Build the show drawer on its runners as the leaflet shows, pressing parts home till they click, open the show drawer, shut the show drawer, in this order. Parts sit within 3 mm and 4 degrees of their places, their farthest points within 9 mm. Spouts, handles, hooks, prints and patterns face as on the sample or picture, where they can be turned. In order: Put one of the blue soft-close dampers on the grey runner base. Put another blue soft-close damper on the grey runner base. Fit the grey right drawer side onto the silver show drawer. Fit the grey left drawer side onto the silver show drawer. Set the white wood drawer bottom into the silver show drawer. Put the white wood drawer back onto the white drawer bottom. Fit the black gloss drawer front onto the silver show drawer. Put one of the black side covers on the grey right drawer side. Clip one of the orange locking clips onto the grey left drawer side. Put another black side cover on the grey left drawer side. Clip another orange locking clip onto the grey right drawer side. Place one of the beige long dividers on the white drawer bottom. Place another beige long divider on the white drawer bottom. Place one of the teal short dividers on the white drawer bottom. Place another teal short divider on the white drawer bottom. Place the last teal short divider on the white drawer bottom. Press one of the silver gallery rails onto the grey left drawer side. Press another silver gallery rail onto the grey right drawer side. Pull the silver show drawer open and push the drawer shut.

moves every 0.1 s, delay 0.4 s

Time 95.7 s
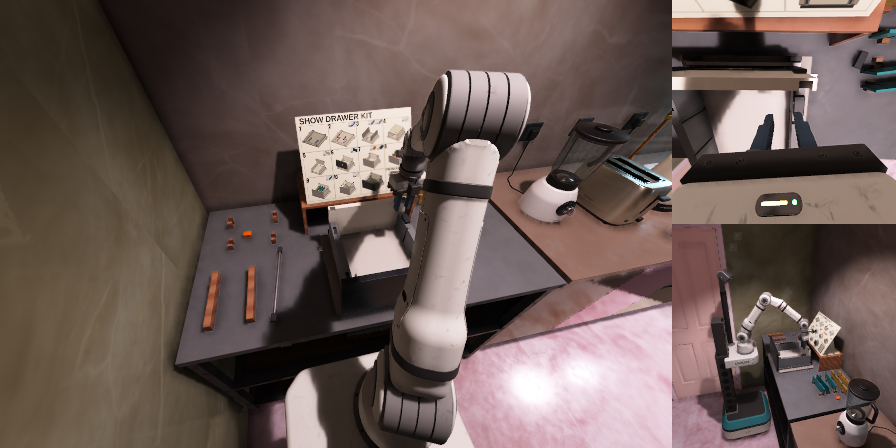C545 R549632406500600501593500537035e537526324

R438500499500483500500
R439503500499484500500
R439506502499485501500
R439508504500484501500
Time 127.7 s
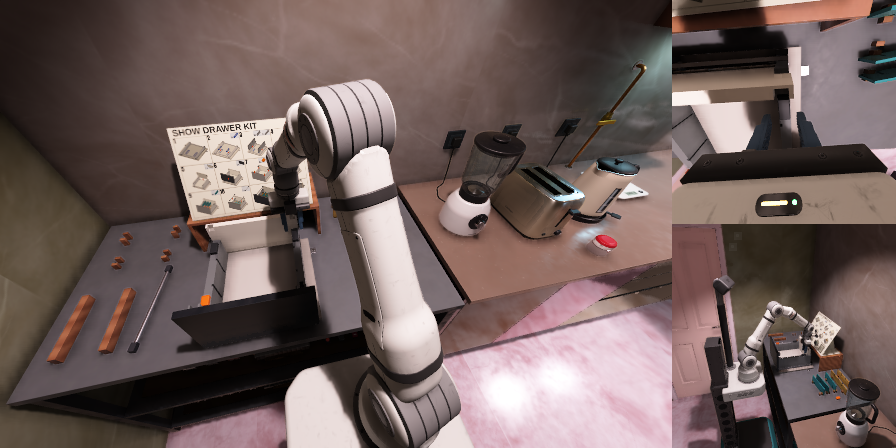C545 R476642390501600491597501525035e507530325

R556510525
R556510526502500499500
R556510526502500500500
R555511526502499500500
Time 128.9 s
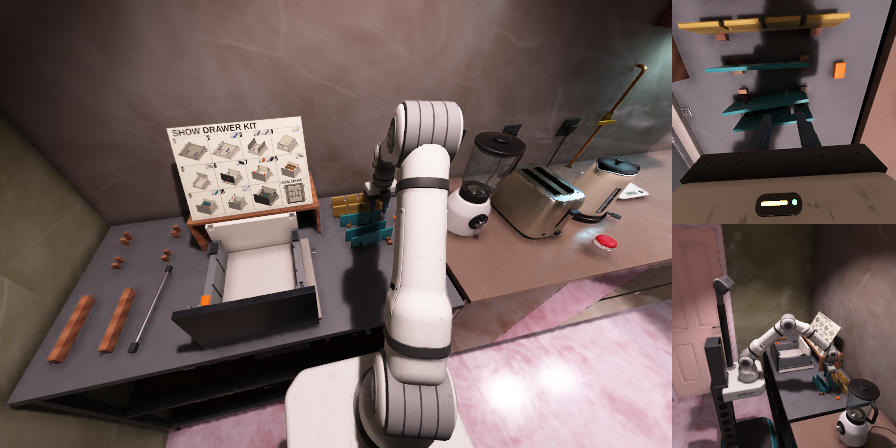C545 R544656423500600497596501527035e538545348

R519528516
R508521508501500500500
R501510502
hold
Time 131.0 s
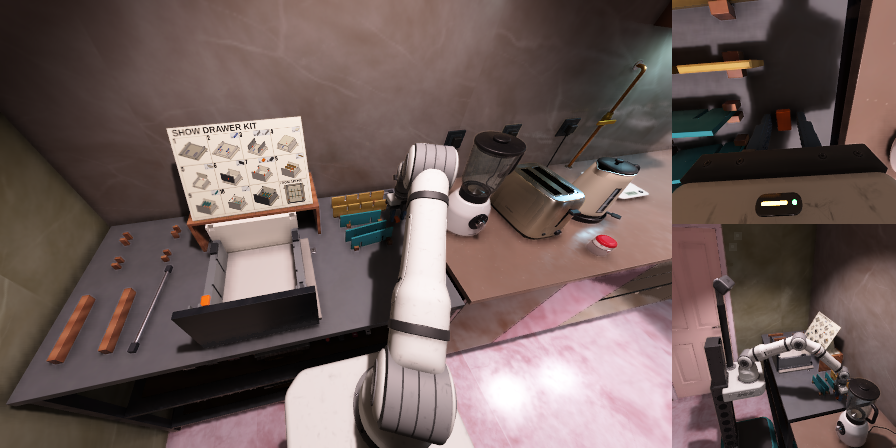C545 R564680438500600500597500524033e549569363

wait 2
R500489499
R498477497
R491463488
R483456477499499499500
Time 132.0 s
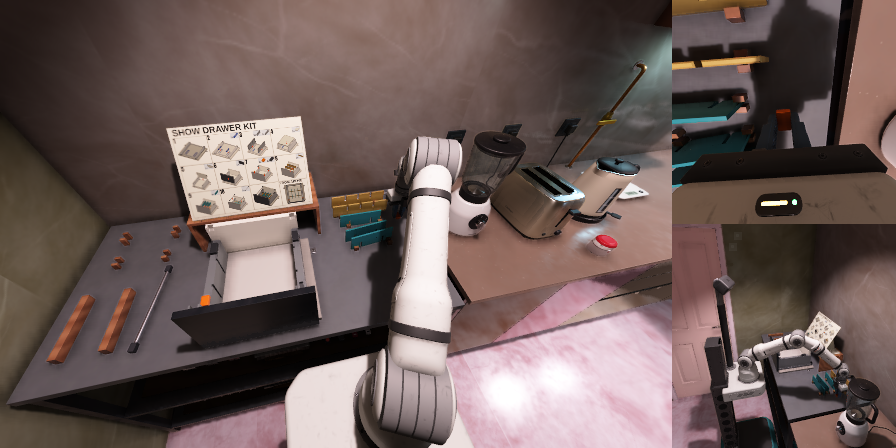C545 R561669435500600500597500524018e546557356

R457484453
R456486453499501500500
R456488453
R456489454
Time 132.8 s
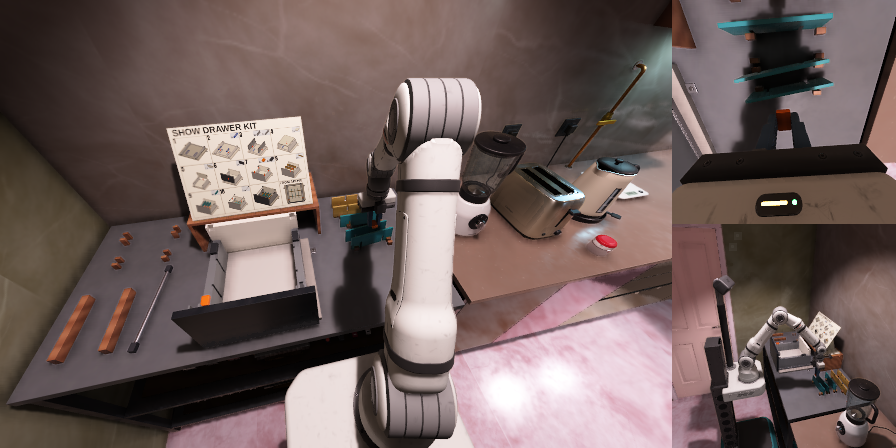C545 R528650398502600498597498524018e529528327

R454492454
R454492454500500501500
R454493454
R455494454500501502500
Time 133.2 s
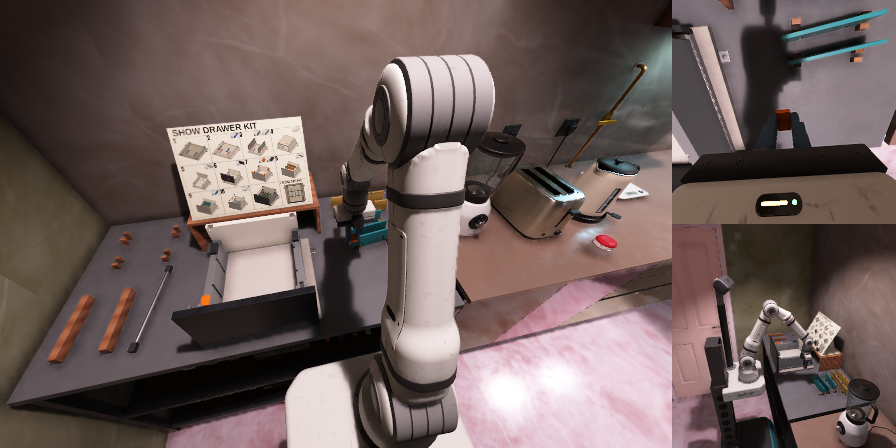C545 R510646378502600499597499524018e522520312

R458497456501501502500
R463500461
R474506474
R486511487
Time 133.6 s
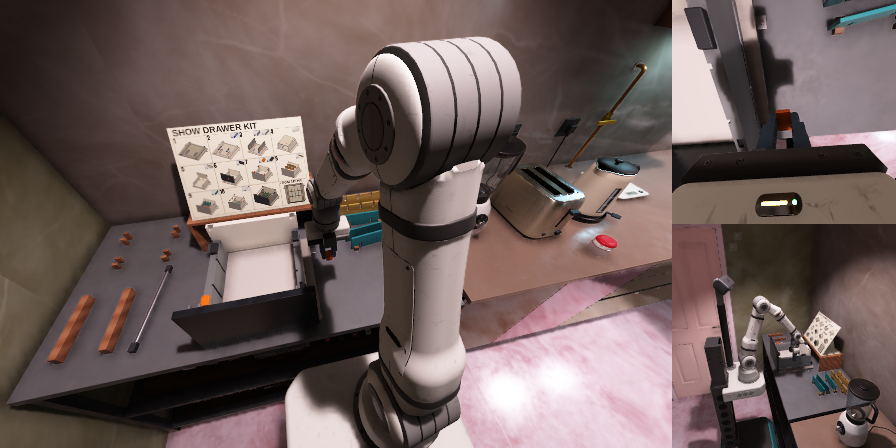C545 R488642355501600499597499523018e519516298

R494509496
hold
hold
hold
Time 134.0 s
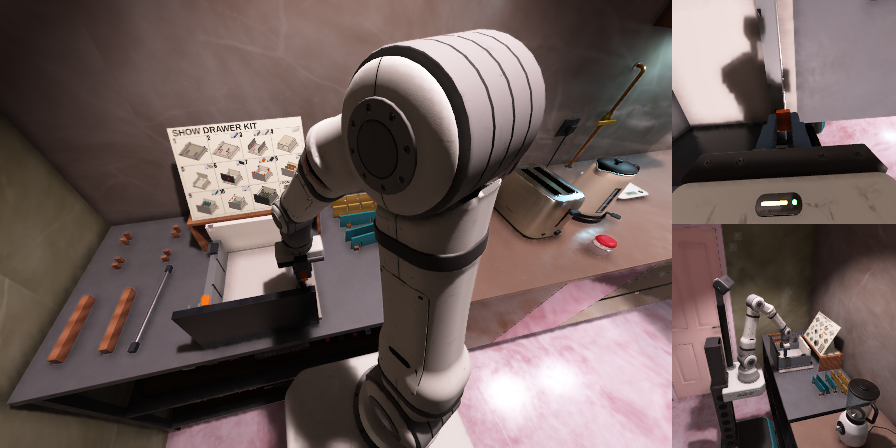C545 R478644343500600500597500523018e516516294

R500502500
R500505499501499500500
R500509499
R500510500
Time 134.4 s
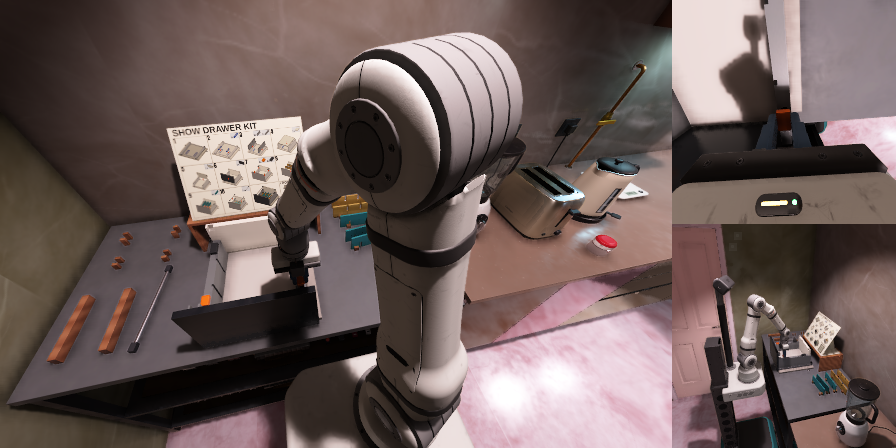C545 R477645343500600500597500523018e516516294

R500507501
hold
hold
R500502500
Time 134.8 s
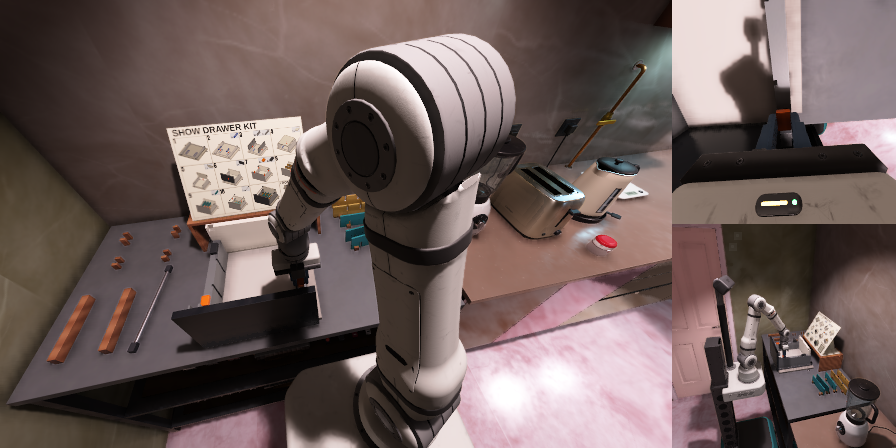C545 R477648342500600501597500524019e514517296

R500505500
R500507500
R500510500
R500512500
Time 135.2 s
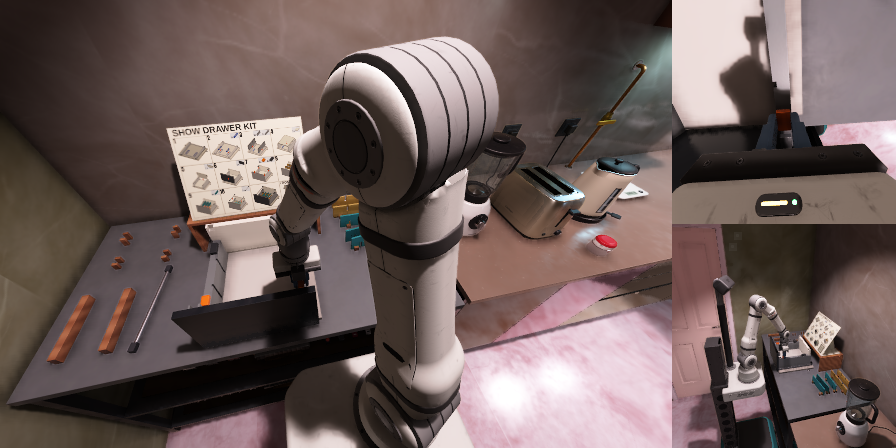C545 R477649343500600501597500524018e513517297

R500514500
hold
hold
R500507500
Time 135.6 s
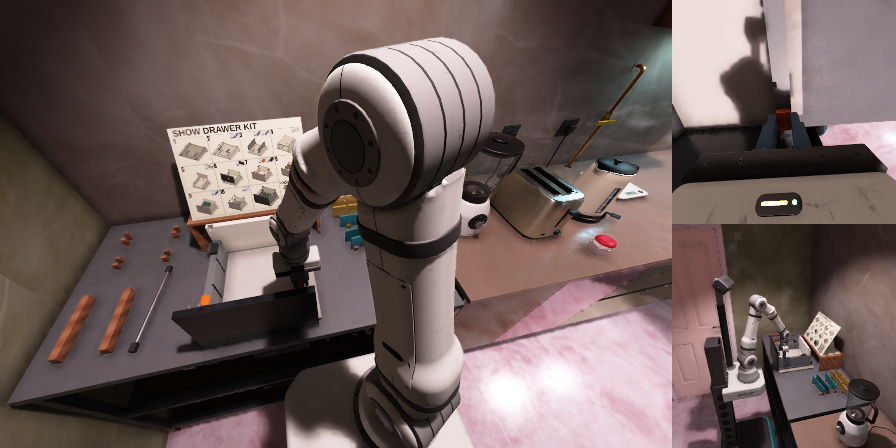C545 R476650343499600501597500524019e513517298

R500501500500500500510
R500499500
hold
hold
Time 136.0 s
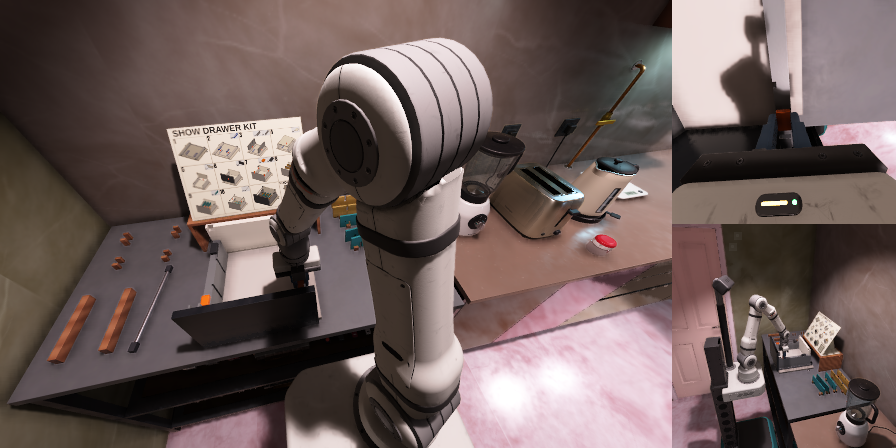C545 R477649343499600501597500524018e513517298

R500498500
R500491500
R501483501500501500500
R505480510500505500500
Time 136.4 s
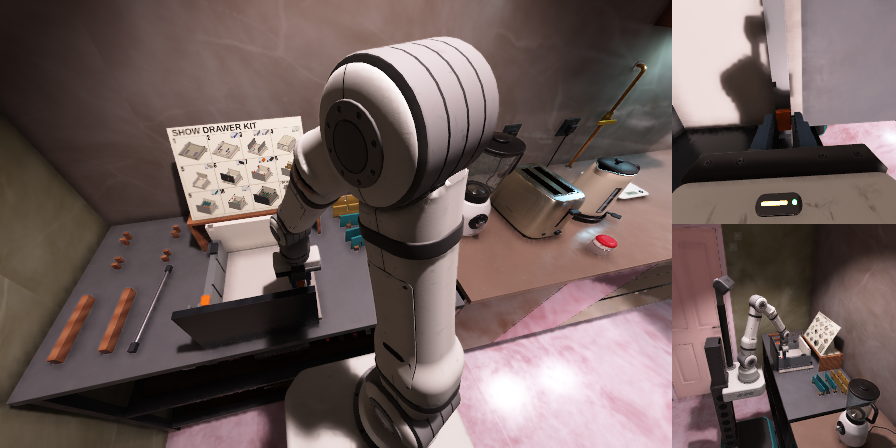C545 R477649342499600501597500524028e514517297

R510484521500509499493
R518493537500514498500
R526501548501518498500
R529506555501519498500
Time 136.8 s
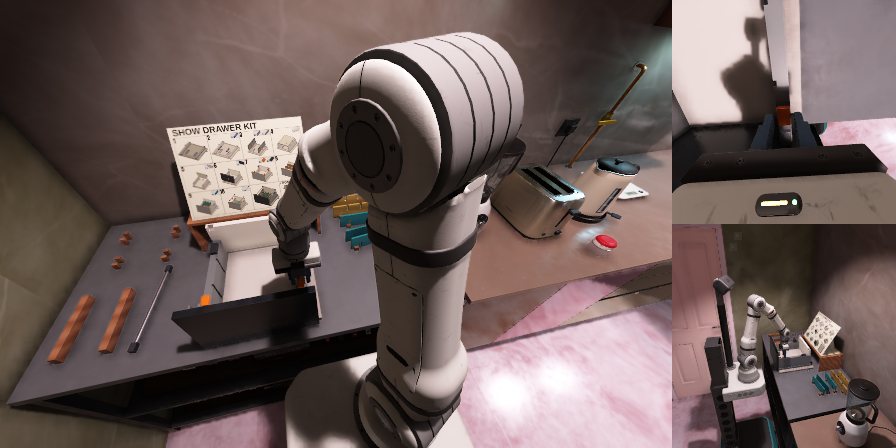C545 R478643344499600501598500521028e517516294

R530507556502519498500
R529508556502519498500
R528508556502518498500
R528509557502518498500
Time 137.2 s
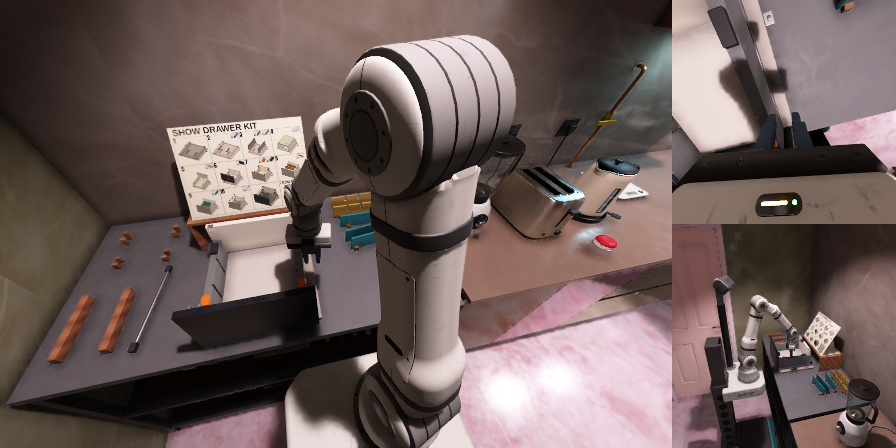C545 R489643366502600501600498494021e517518303

R527509558502518498500
R526508558503519498500
R524507558503519498500
R523507559503520498500
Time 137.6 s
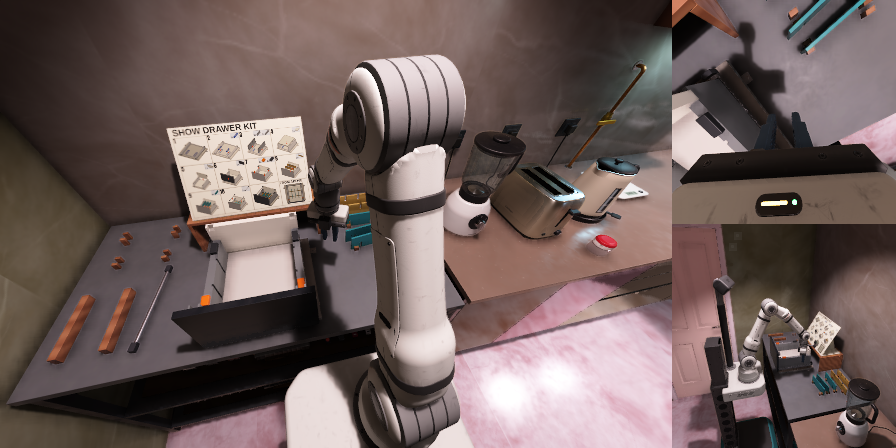C545 R499646387505600502595496470021e517525319

R522508560503520498500
R521508560503521498500
R519507560503522499500
R517508560503523499500
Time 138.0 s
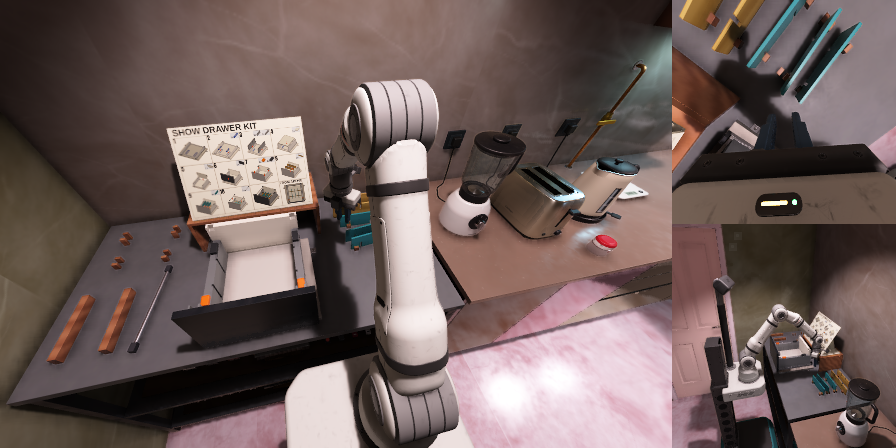C545 R509649412508600503583495444021e519535336

R515509559504523498500
R512510554504522498500
R509511548504521499500
R507513540503518499500
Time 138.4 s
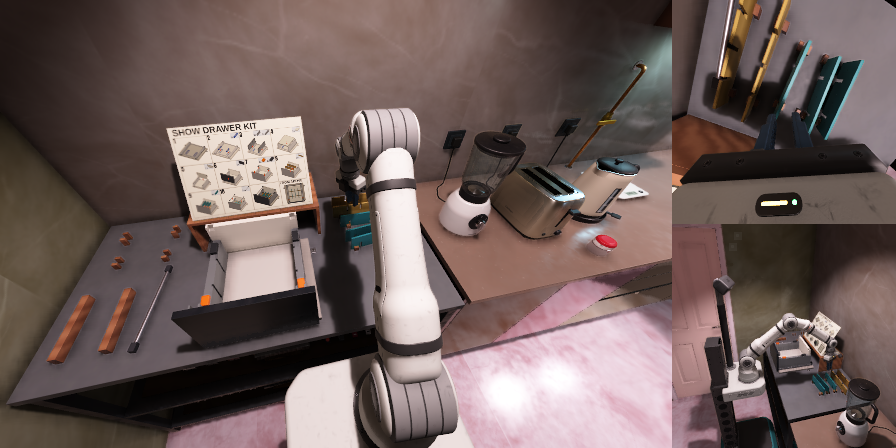C545 R518653440512599503557496418021e522551353

R504514532503515499500
R502514521502510499500
R502512511501505499500
R501507504501502500500
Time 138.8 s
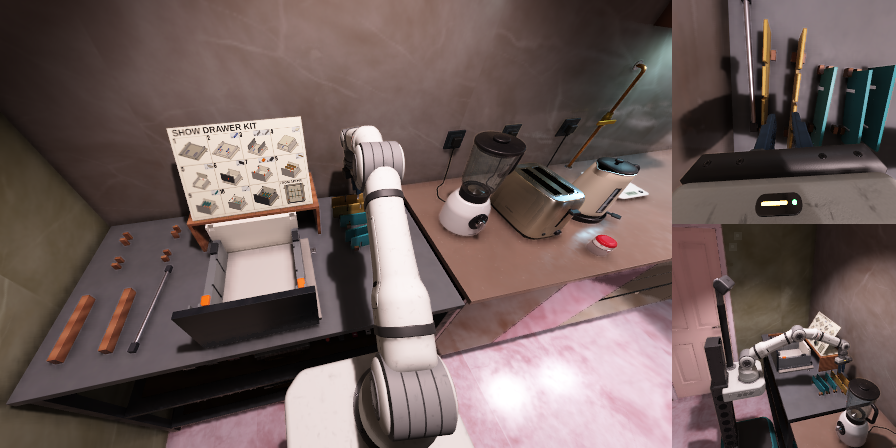C545 R522657458514599504534499406021e522574366

hold
hold
hold
R500506500
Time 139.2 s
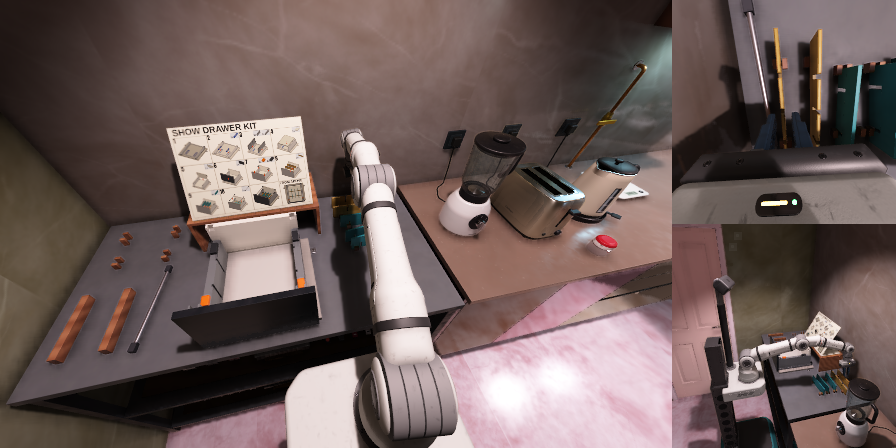C545 R523662464515599504524500403021e522586370

R501512501
R503519501
R503522501
R503519500
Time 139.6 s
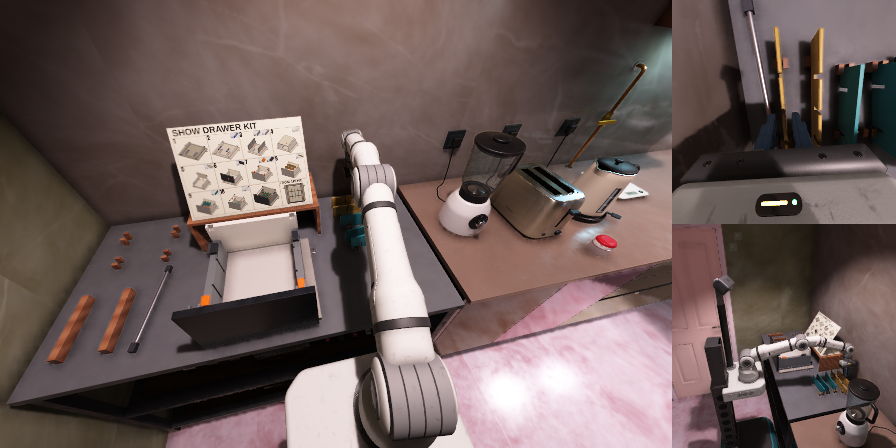C545 R523664464515599504524500403021e523586370

R502512500
hold
R500501500
R500500500500500500478
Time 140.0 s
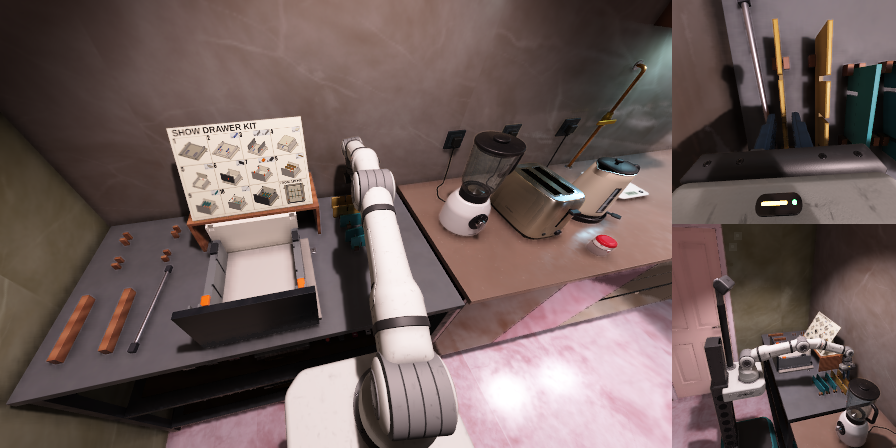C545 R524671464515599504524500403021e523590371

hold
hold
hold
hold
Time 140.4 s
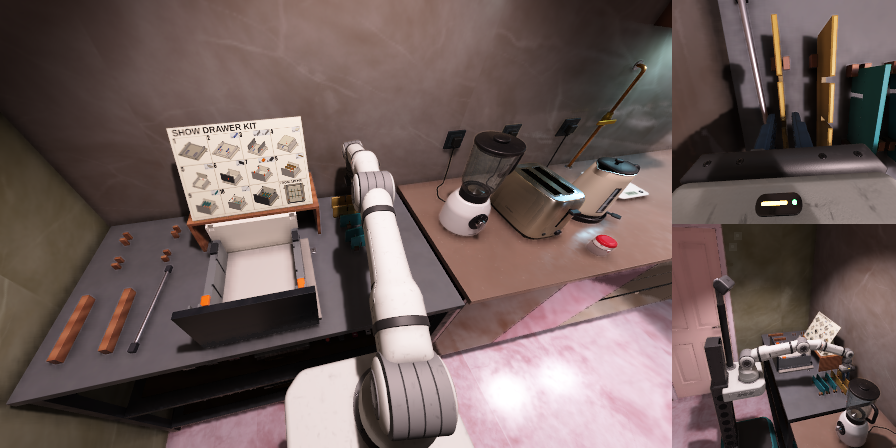C545 R524673464515599504524500403021e523591372

hold
hold
hold
hold
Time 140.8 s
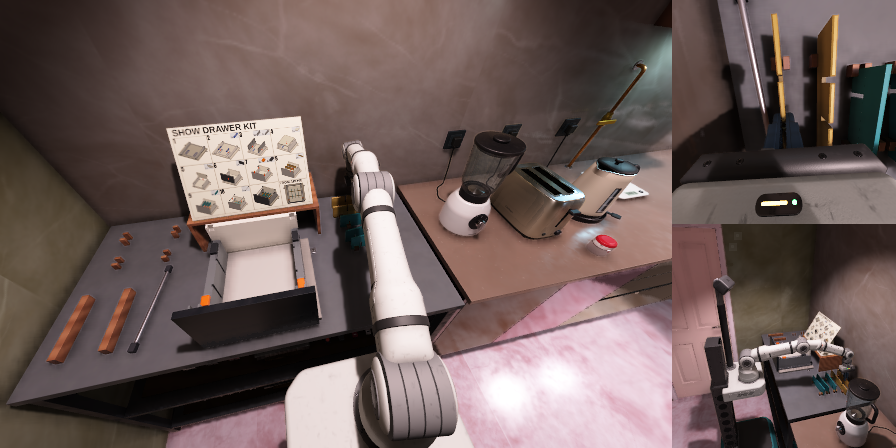C545 R524673464515599504524500403005e523591372

hold
hold
R500498499
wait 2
R500500500
R500499500
R500493500
R500484499
R500472497500499500500
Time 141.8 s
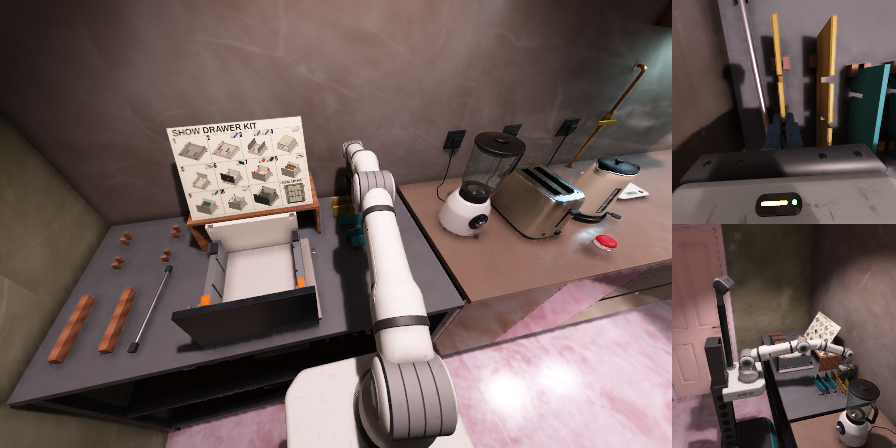C545 R524672464515599504524500403005e523591372

R500463492500497500500
R499459482500494500500
R497460471499491501500
R493464461499489501500
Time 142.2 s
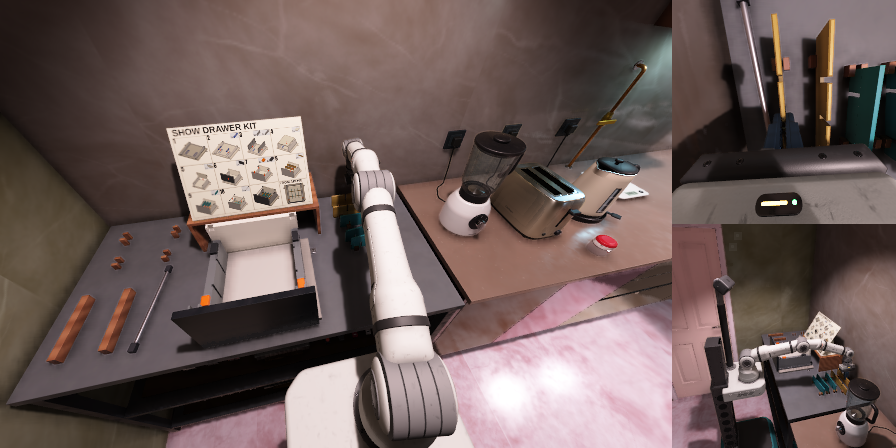C545 R524668464515599504524500403005e523587371

R490468454499488501500
R485471450499488500500
R481474447499489500500
R476478447499491500500
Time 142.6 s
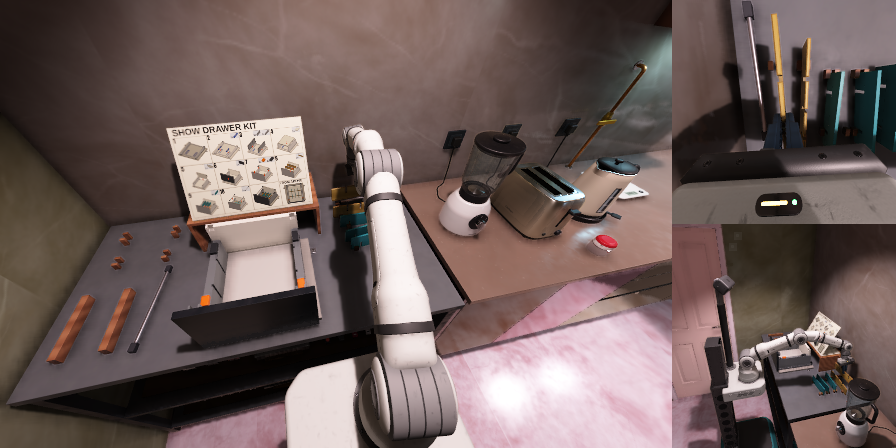C545 R523650453514599506536500407005e523563361

R472481448498492501500
R468484449498495501500
R465487451499497500500
R461489453499499500500
